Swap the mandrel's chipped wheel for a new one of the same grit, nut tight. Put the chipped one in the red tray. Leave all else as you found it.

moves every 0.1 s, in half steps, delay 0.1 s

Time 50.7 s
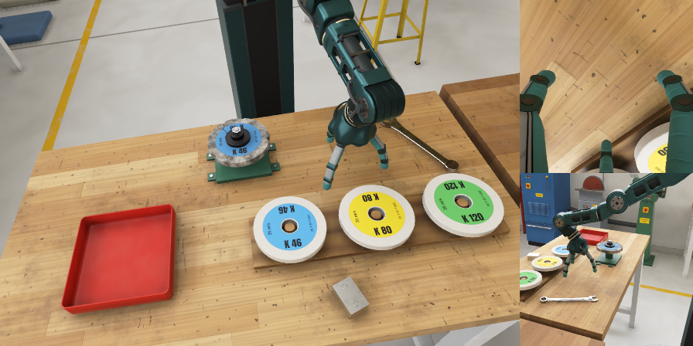C551 R537665387500600500534500406148t500416653i573542653m427542653e524582428

hold
R500494500e500494500
R500482500e500482500
R500466500e500468500
R499462501e500460500
R499468501e500466500
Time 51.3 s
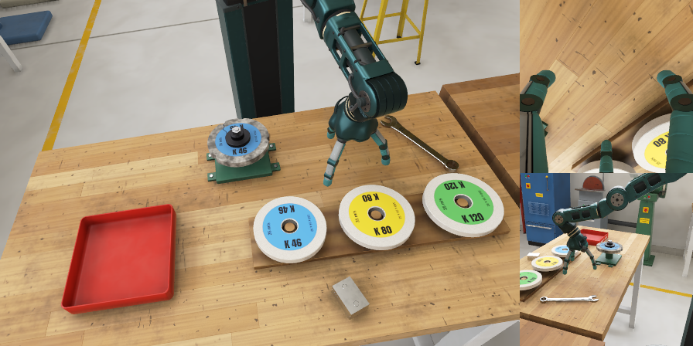C551 R538660387500600500534500406148t500416653i573542653m427542653e524579428

Re500482500
hold
hold
hold
hold
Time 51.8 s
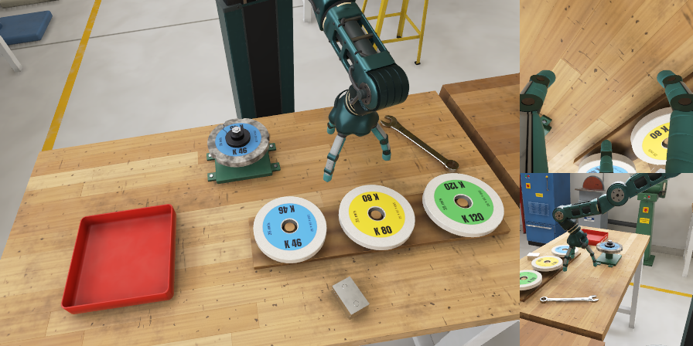C551 R537658387500600500534500406148t500416653i573542653m427542653e524575428

R505492490497496497500t500503500i498499500m502499500
R508482479493492496500t500508500i493496500m507496500
R513466458489486491500t500512500i490494500m510494500
R517454443483478488500t500510500i491495500m509495500
R518444431482474487500t500507500i491495500m509495500
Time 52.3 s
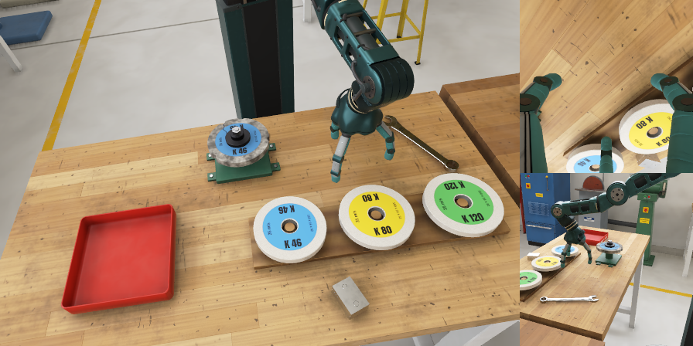C551 R539653381505600495540493409131t500426653i564537653m436537653e524574428

R515442434482472487500t500505500i491495500m509495500
R509436437483468488500t500505500i491495500m509495500
R500436442488466490500t500506500i491495500m509495500
R490438449490466493500t500507500i491495500m509495500
R480444455492464494500t500508500i490494500m510495500
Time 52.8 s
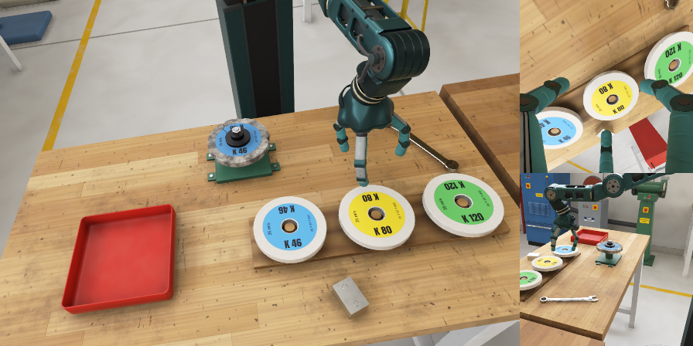C551 R542635363520597484564475427101t500437653i549528653m451528653e523564422

R471456464490464495500t500508500i490494500m510494500
R464462468492464497500t500508500i490494500m510494500
R453472476492464500500t500508500i490494500m510494500
R444474478490464501500t500508500i489494500m511494500
R432484489493464504500t500511500i489494500m511494500
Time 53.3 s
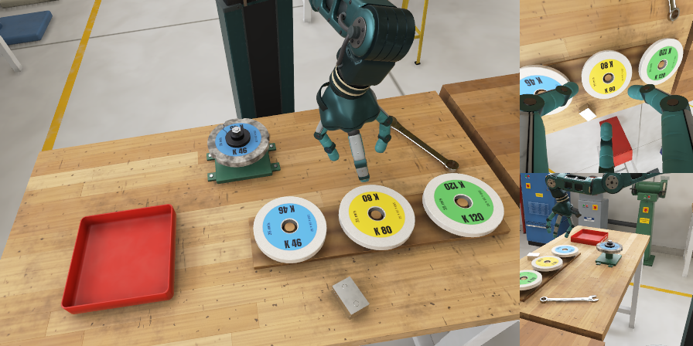C551 R533627356526595484582469451072t500449653i535520653m464521653e519564420

R425486496493464507500t500512500i489493500m511493500
R416492507494464508500t500513500i493496500m510494500
R407498518494464511500t500513499i494497499m506497499
R404502532497466514500t500513499i496498499m503498499
R405504545498470516500t500504499i493496498m507496498
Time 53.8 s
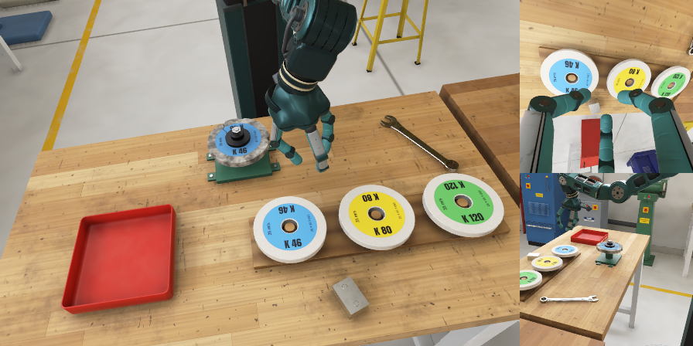C551 R511624357524596487595474482038t500469652i523513653m478513653e509574425

R412506558499474517500t500511496i482489492m518490492
R417510567501476516500t500503500i500500501m499500500
R425510575504478516500t500508498i494496497m506497497
R432510580504480516500t500498502i509505504m491505504
R439510587505482517500t500498502
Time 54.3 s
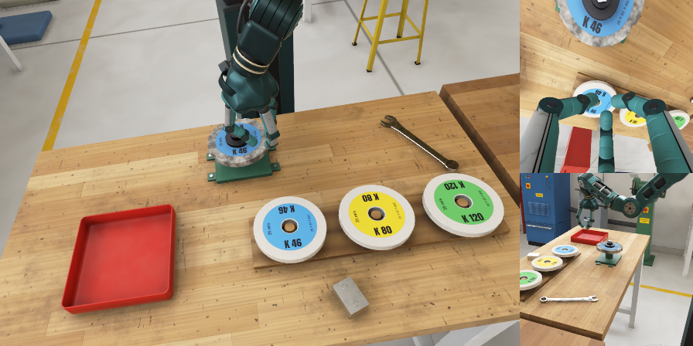C551 R488626376512599493599488505018t500479651i514508650m487508650e500593442

R446512592507484516500m493504503
R457512592508486514500
R465510585508488512500
R475508564507492507500
R484504542504496504500
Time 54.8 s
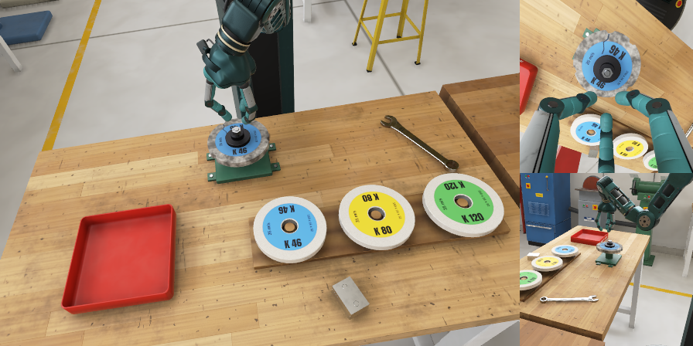C551 R477629397502600498599499516030t500476653i520512653m480512652e499603456

R492502518503498503500
hold
hold
hold
hold
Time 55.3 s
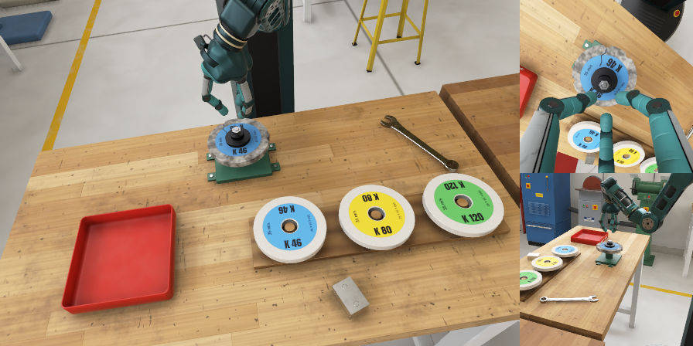C551 R476629400500600500599500517031t500476653i520512653m480512652e498605460

R501500499 B499500500
R502500496 B497500500
R503500492 B495500500
R505500487 B494500500
R505498485 B492500500
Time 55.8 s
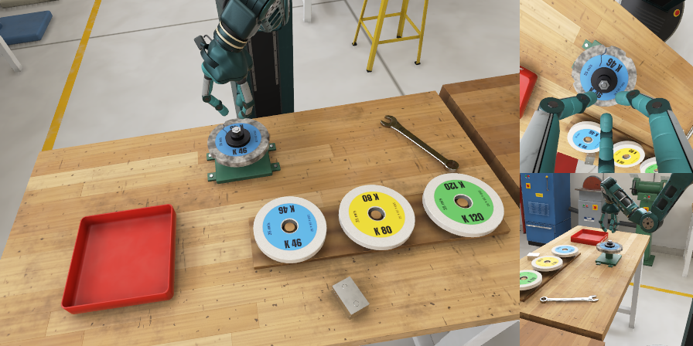C551 R476629400500600500599500517031t500476653i520512653m480512652e498604461

R508500482 B490500500
R508500479 B488500500
R509500478 B487500500
R509498475 B486500500
R509498472 B485500500
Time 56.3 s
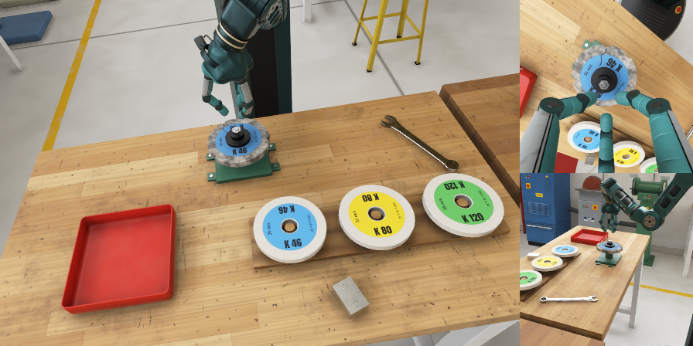C551 R476630400500600500599500517031t500476653i520512653m480512652e497602461

R509500469 B484500500
R512500469 B484500500
R512500469 B483500500
R512500469 B483500500
R511500468 B483500500
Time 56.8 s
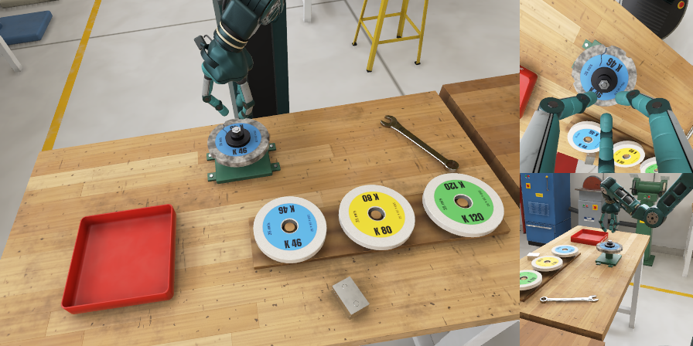C551 R476630400500600500599500517031t500476653i520512653m480512652e495598464

R511498468 B484500500
R511498468 B484500500
R511500471 B484500500
R511500473 B485500500
R509500475 B486500500
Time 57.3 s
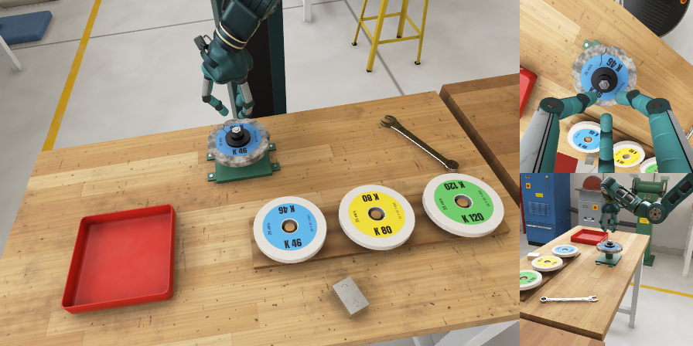C551 R476629400500600500599500517031t500476653i520512653m480512652e493594465

R508500476 B488500500
R508500479 B490500500
R506500483 B491500500
R506500486 B492500500
R503500489 B494500500
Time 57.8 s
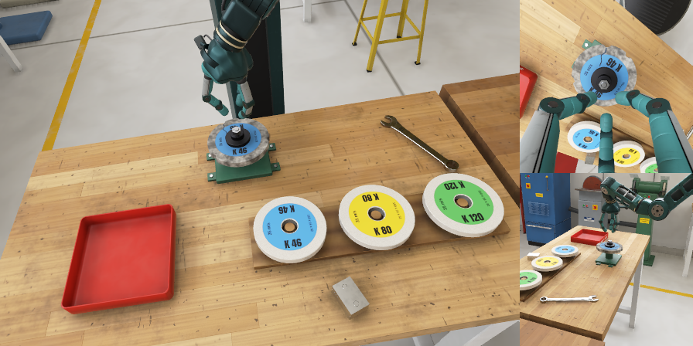C551 R476629400500600500599500517031t500476653i520512653m480512652e492590467

hold
R502500496 B499500500
hold
hold
hold
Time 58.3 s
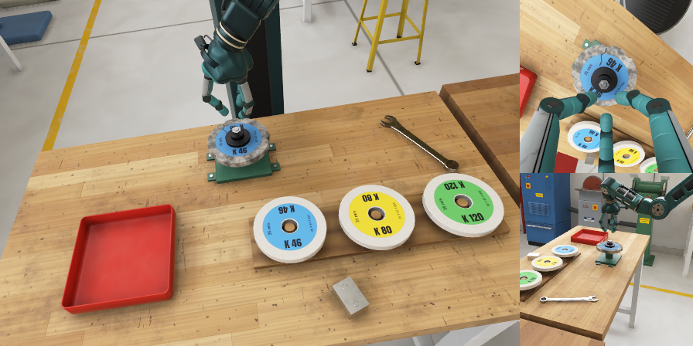C551 R476629400500600500599500517031t500476653i520512653m480512652e492590467

hold
R499512501500498500500t500502500i499499500m501499500
R496526501500496500500t500504498i495497498m504498498
R493546501500494500500t500502500i499499500m501499500
R491556503500492500500
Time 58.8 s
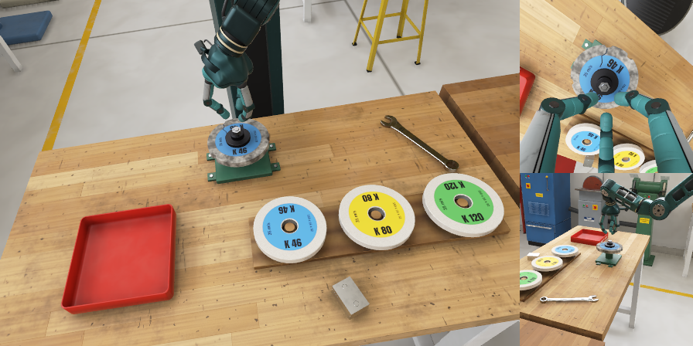C551 R475634400500600500598500519025t500479652i518510652m482510652e492591468

R493552504500494500500t500499501
R496540501
R497528500
R500522500500498500500
R500512500
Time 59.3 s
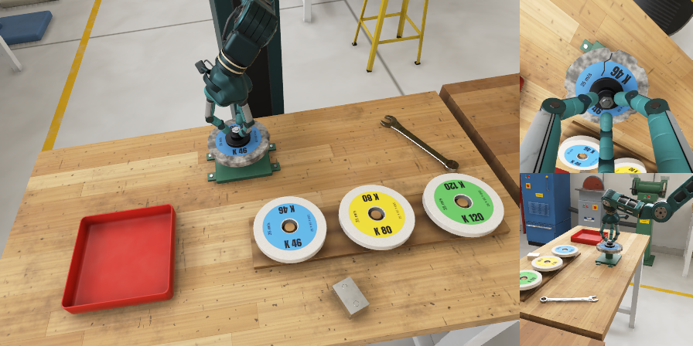C551 R474644401500600500597500522027t500478653i519511653m481511652e491593470

hold
hold
Rt500503500i497498500m502499500
Rt500505500i495497500m504498500
Rt500505500m504497500
Rt500505500i495497500m504497500
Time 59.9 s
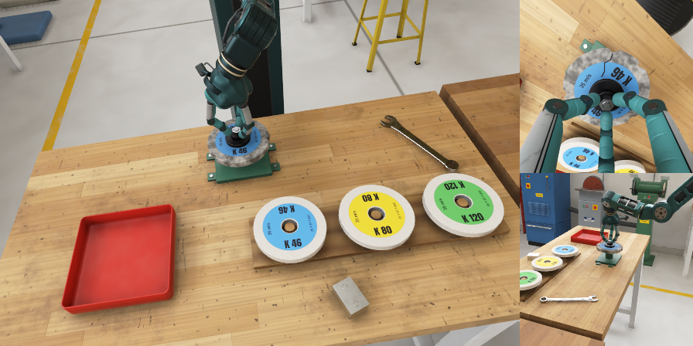C551 R474645401500600500597500523019t500482653i515509653m484509653e491593470

Ri499499500m505497500
Rt500500499m505497500
Rt500504498i495497497m503498498
Rt500508496i489494494m507496495
R500500500500494500500t500510496i488493494m509495494
R500500500500462500500
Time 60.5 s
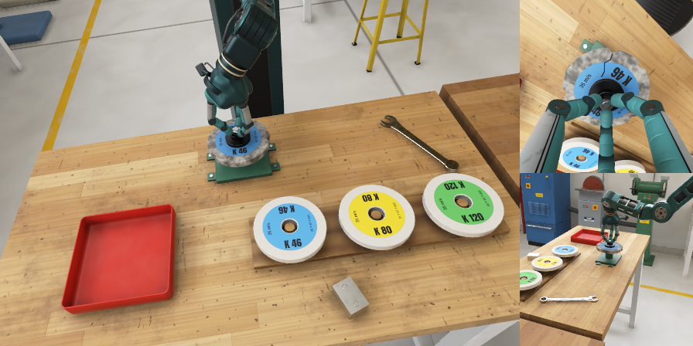C551 R474645401500600500597500524015t500484652i514508653m487508652e491593470

R500500500500426500500
R500500500500406500500
R500500500497404500500
R500500500497402500500t500510496i488492494m510494495
R500500500500408500500t500508497i490494495m508495496
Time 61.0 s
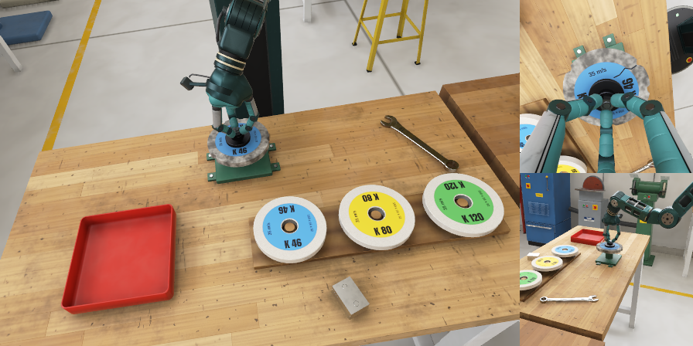C551 R474645401500600500553500585014t500485653i514508653m487507652e488600480

R500500500500440500500t500503499i497498499m503498499
Rt500499500i501500500m499500500
Rt500498500i501501500
Rt500498499i502501499m499501499
R499500499500500500500t500498499m498501499
Rt500496500i504502500m496502500
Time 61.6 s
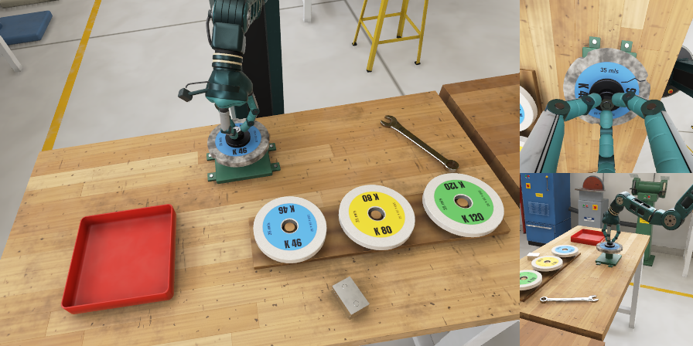C551 R474645401500600500529500596019t500482652i516509653m485508652e486601482

Ri503502500
hold
hold
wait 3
Rm499500500
R501500501500508500500
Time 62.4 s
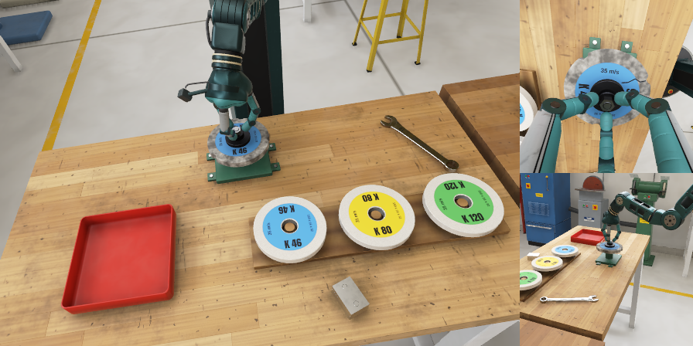C551 R474645400500600500529500596027t500479653i519511653m482510652e486601482

R501500501500546500500
R501500501500588500500
R501500499500612500500
R501500499500618500500
R500500497500616500500
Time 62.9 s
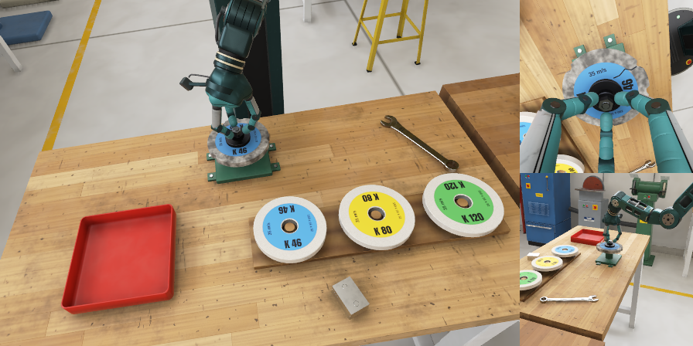C551 R474645401501600500580500561027t500478653i519511653m481511652e490597475

R500500497501618501500
R500500497501616501500
R500498497500618500500t500503500i497499500m502499500
R500498500500614500500t500506500i496497500m504498500
R500498500500606500500
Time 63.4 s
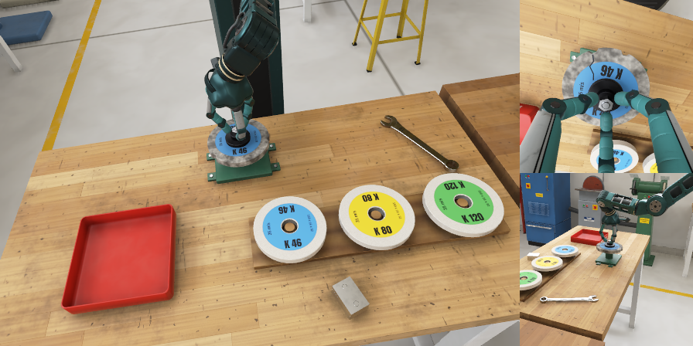C551 R474645400500600500592499462025t500480653i518510653m482510652e490581458

R499500501500572500500t500500499i495497500m504498500
R499500501500532500500t500500499i495497500m504498500
Ri499500500m504498500
R500500500500498500500m505497500
R500500500500466500500t500504499i494496497m505497498
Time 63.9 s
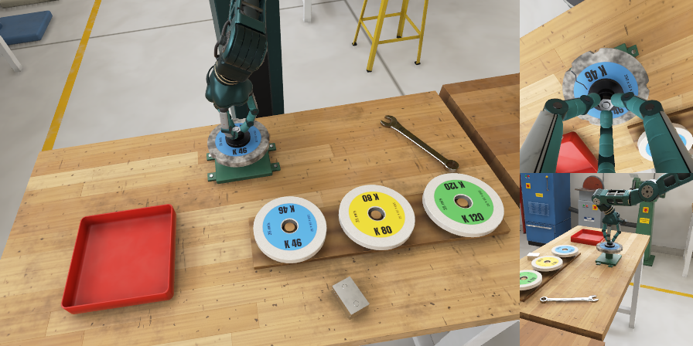C551 R474645401500600499569500427018t500481653i514508653m486508653e489573452

R500502500501426499500t500507497i490494495m508495495
R501502501500398500500t500506498m506496496
R501500501500386500500t500506497i490494495m507496495
R501500501499382501500t500507497i489493494m508495495
R500502500499382501500t500508496i488493493m510494494
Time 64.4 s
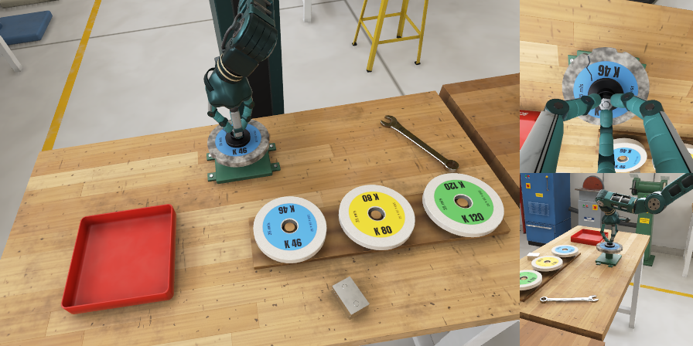C551 R474645400501600500598499482015t500483652i514508653m488507652e491586463

R499500501499382501500t500509496i486492493m511494494
R499500501499382501500i486492492m512493493
R499500501500382500500t500504498i493496497m506497497
R499500499500382500500t500499500i501500500m499500500
R499500499499412501500t500499500
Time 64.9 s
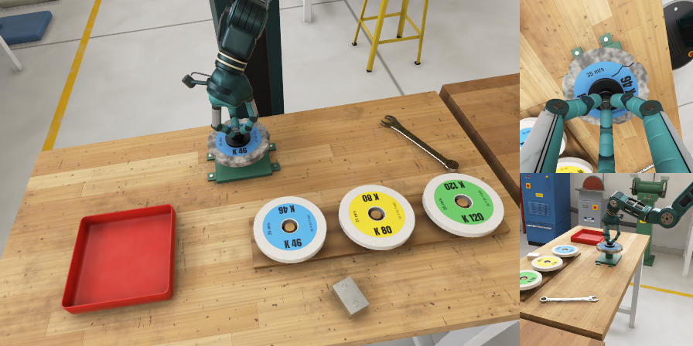C551 R474645401500600501565499576015t500483652i514508653m488507652e489599479

R497500497497458500500t500498500i501501500m499501500
R499502499t500497500i501501499m499501499
Rt500496500i502501499m498501499
R500502500500528500500t500499500i502501499m498501499
R500500503501572499500m498501500
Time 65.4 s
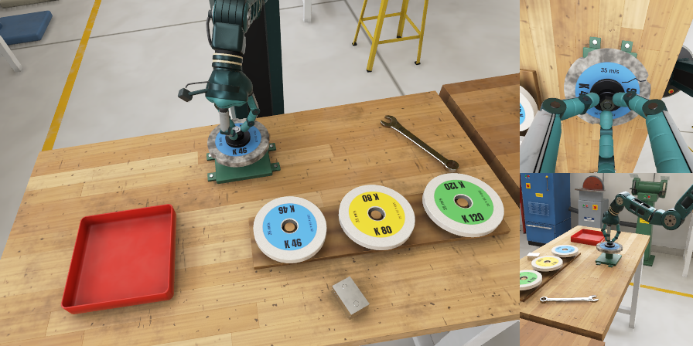C551 R474645400500600500531500595023t500479652i517510653m485509652e487601481

R501500501501606499500i502501500m497502501
R501500499501618501500t500500501
R500500497500618503500
R500500497501616501500t500499500
R501500499500616500500
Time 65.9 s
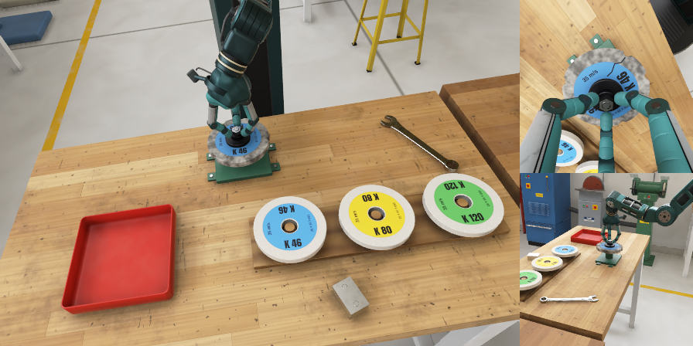C551 R474645401500600500591500540026t500479653i519511652m482511652e491595473

R501498499500616500500t500501500
R500498500500614500500t500505500i496498500m504498500
R499498499500612500500
R499500499501590501500t500501500i496497500m504497500
R499500501501548501500t500500499i496497500m504497500
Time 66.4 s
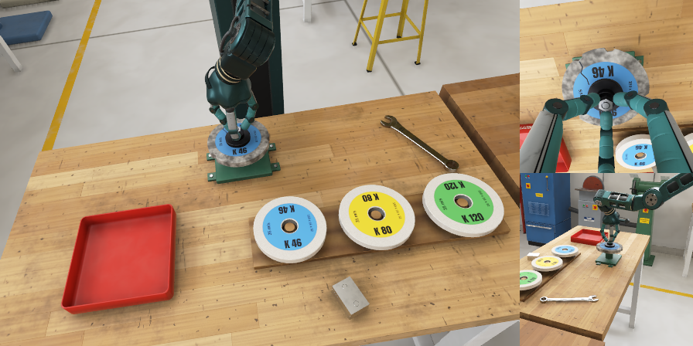C551 R474645400500600499577500436021t500481653i516509653m485509652e489574453

Ri495497500m504497500
Ri500500499m505497500
R501500501500480500500t500504499i495497497m505497497
R500502500501440499500t500508497i490494494m510494494
R501502501501408499500t500511495i485492492m514492491
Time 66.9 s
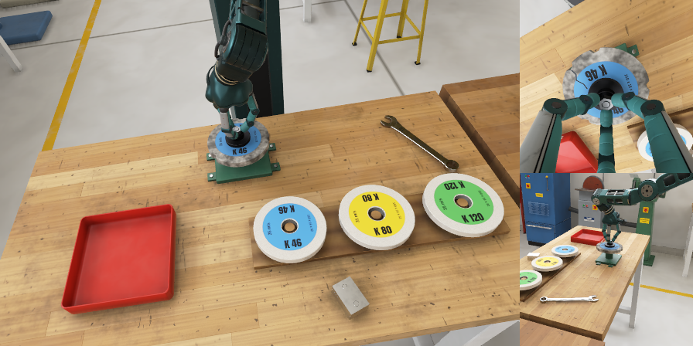C551 R474645400500600500575500434017t500482652i514508652m487507653e490576455

R501500501500392500500
R501500501499384501500
R500500503499382501500
R499500501500382500500m512493493
R499500501500382500500
